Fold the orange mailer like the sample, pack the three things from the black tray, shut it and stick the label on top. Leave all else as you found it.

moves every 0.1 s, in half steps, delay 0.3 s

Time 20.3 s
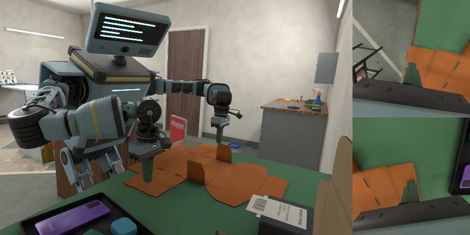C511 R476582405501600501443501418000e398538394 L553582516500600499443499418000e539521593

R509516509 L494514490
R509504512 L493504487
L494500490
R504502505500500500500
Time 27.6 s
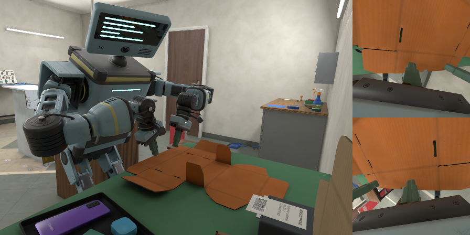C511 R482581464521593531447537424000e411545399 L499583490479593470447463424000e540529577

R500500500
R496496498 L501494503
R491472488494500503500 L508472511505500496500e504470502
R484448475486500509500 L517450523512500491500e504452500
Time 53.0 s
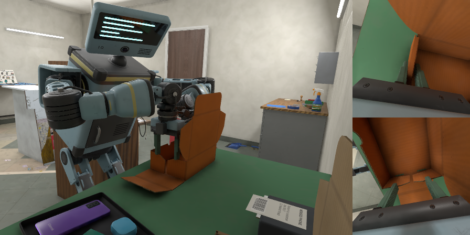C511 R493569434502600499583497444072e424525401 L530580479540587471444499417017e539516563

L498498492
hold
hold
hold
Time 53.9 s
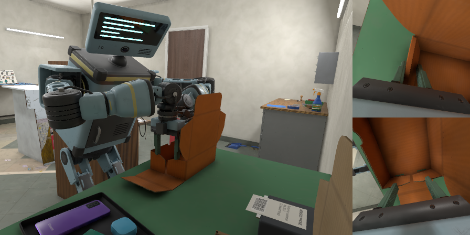C511 R493569434502600499583497444071e424525401 L529579478542587472444500417022e539516561

L505500503502500501493
hold
L505502503
hold
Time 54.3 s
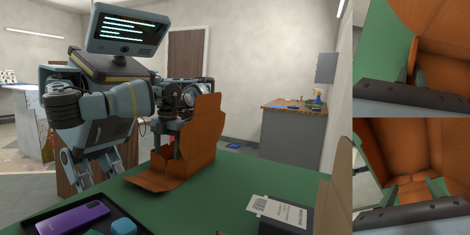C511 R493569433502600499583497444071e423525401 L530578479541587471444499417017e539515563

L505502503501500498493
L501502498501500498520
L496504491
L492508485
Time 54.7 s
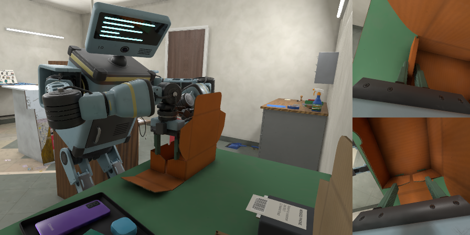C511 R493569433502600499583497444071e424525401 L530578479541587471444499417015e539516563

L493516487
L497522494
L499524497
L500520500
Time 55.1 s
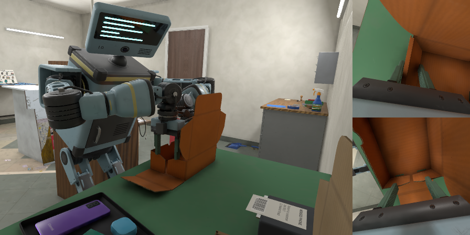C511 R493569434502600499583497444072e424525401 L529580477541587472444500417037e539516560

L500512500
hold
hold
hold
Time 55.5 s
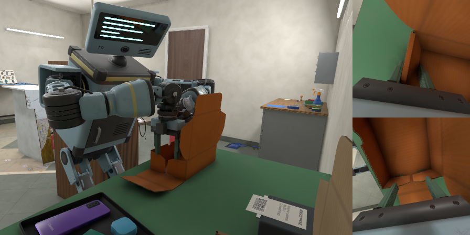C511 R493569434502600499583497444072e424526401 L528583477541587472444500417037e539518559

hold
hold
L502502496
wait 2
L505498503500500500490
L509496509500500500490
L509494509500500500490
L507496508500500500490
L508498507501500498490
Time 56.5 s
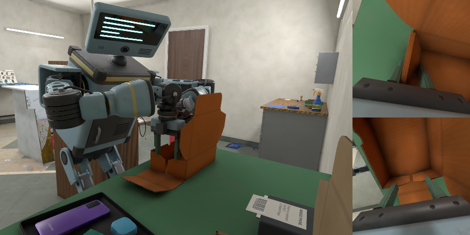C511 R493569434502600499583497444072e424525401 L529583478541587472444500417028e539518561

L506500506503500499490
L505500503503498499491
L504500502501500498492
L501500498500500500494
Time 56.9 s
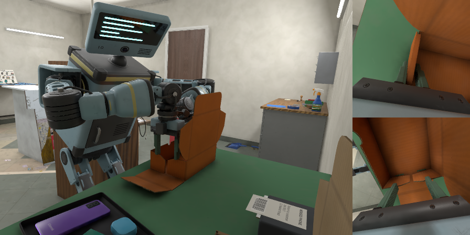C511 R493569434502600499583497444072e423525401 L530582479541587471444500417016e539518562

L499500497500500500495
L499502497500500500497
L499516497
L499532497
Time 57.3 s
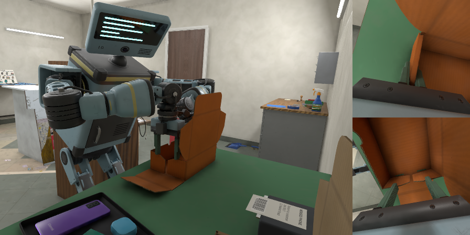C511 R493569434502600498583497444071e424525401 L531582480542587473444501417009e539518562

L499542497499500502507
L500552496
L502546496
L503540495
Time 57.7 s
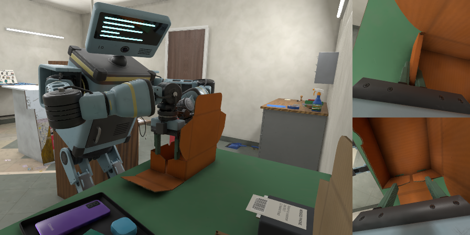C511 R493569434502600498583497444072e424525401 L531585480541587472444500417010e539519562

L503524495
L503508495
L503504495
hold
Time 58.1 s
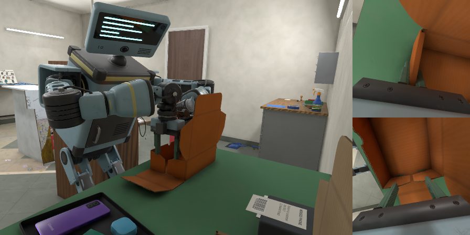C511 R493569434502600499583498444071e424526401 L530585480540588474444500417009e539520562

hold
R496494491500508496460
R491474479502518492460e475482487
R489468469501526489460
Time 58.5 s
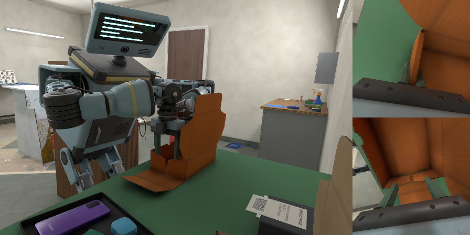C511 R493569434502600499583498444071e424526401 L530585480540588473444500417009e539519562

R488480468502532488460 L502506496497500496500
R486494467504534488466
R487498466504534488500
R485500465502534488500
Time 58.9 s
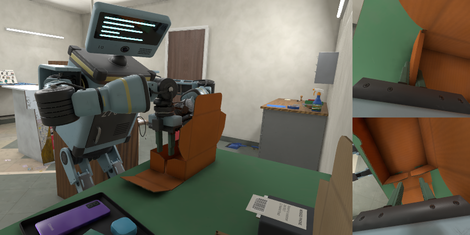C511 R491565429508600499573494432027e417523397 L530585479540587473444500417009e539519562

R486500463503536486500
R486500463503536486500
R485502465504534488500
R487504466504532488500
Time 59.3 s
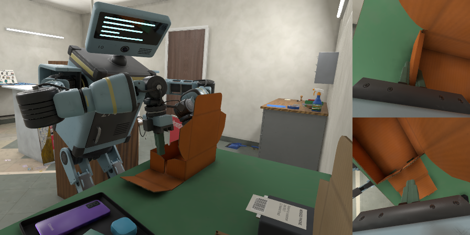C511 R488564422517599498552489415000e407525394 L530585479540587473444500417009e539519562

R487506466502534488500
R484508466502534488500
R483510468504534488500e458502493
R483514468504534488500 Le501496498
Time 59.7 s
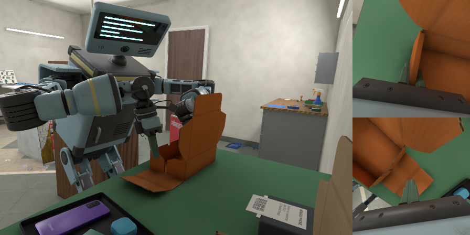C511 R484564413527596494523488404000e398526392 L530585479540587473444500417009e539519562

R483516468502534488500
R485518469502534488500
R485522474504534488500
R485524474504534488500
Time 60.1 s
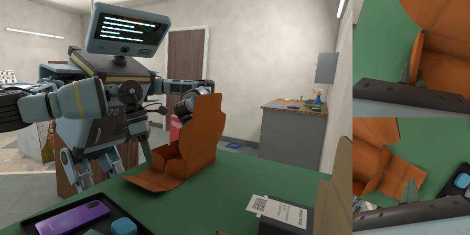C511 R481566407533594490500489401000e389527391 L530585479540587473444500417009e539518562

R484524475503534486500
R482524474503534486500
R484524475502534488500
R485524474502534488500
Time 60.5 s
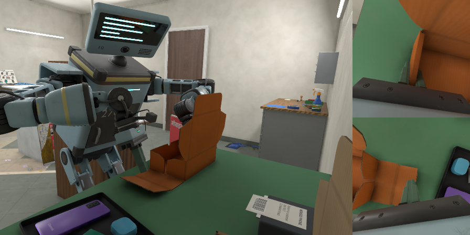C511 R477572400539590481470494405000e381530391 L530585479540587473444500417009e539518562

R486528476503532490500
R492542489501520494500
R500552500501506498500e496514503
R508534511e506508501
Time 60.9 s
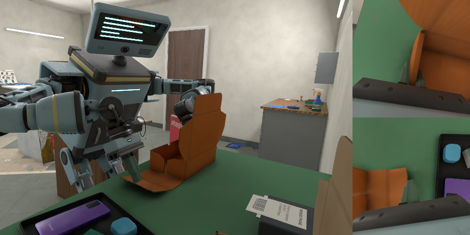C511 R474576395541587474449499414000e376533392 L530585479540587473444500417009e539518562

R511504517503500499500e512502499
R518474526512500491500
R522454530523500483500
R528442538529500479500
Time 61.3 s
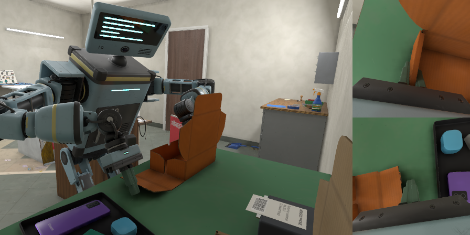C511 R474584397542587473444501417000e377535392 L530585479540587473444500417009e539518562

R528444540530498482500
R518466526518498487500
R507490508
hold
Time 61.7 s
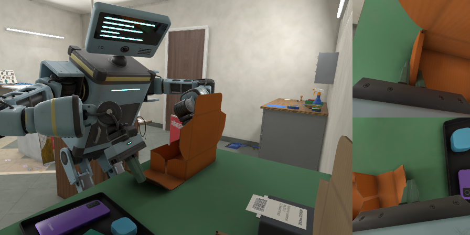C511 R480572404553584489445524420000e376533392 L531585479541587473444500417009e539518562

hold
R502502501502500501540
R502502501502500501540
R501502498500500500540
R501500498500500500540
